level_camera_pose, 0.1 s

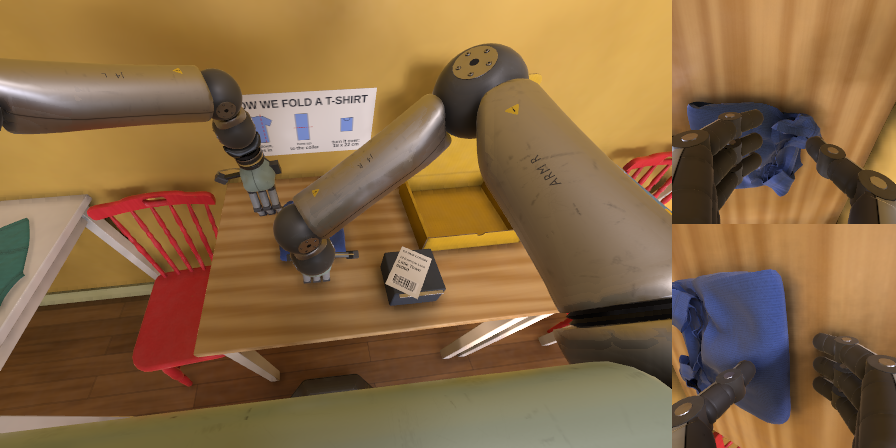R -54 586 336, -6 88 47, 10 47 -88, 53, tips 0 -36 145, 23 35 147, 0 35 147, -23 35 147. L -169 510 466, 10 99 11, -12 -9 99, 40, tips 0 30 144, 23 -28 147, 0 -28 146, -23 -28 147. Base. Head -6 53. Camera 623, 0 80 60, 100 0 0
R487646334494588547510547412053t500500500i500500500m500500500r500500500 L458627366510599511488491599040t500500500i500500500m500500500r500500500 B500500500 E500500

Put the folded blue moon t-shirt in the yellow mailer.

R486647335494588547510547413054 L458627367510599511488491599040
